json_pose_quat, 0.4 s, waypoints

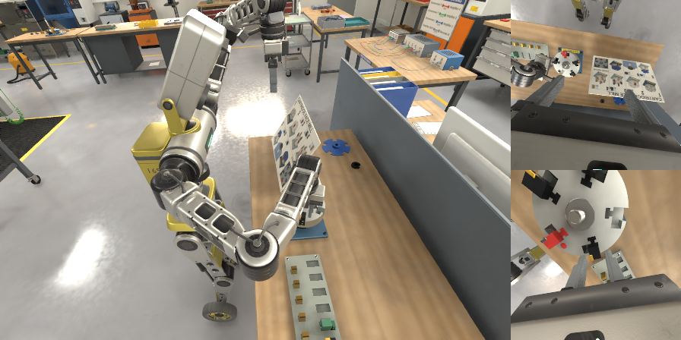R 420 -146 1031, 0 0 -100, 97 -24 0, 33. L 329 90 1393, 0 0 -100, 0 100 0, 110. Base. Camera 325 -647 1688, -8 74 -67, 100 4 -7
{"right": {"position": [0.420, -0.146, 1.031], "rotation": [0.001, 0.788, 0.616, 0.000], "gripper": 0.033}, "left": {"position": [0.329, 0.090, 1.393], "rotation": [0.000, 0.000, -1.000, 0.001], "gripper": 0.110}, "base": [0.000, 0.000, 0.000]}

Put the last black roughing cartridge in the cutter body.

{"right": {"position": [0.431, -0.231, 1.036], "rotation": [0.001, 0.873, 0.488, 0.000]}}
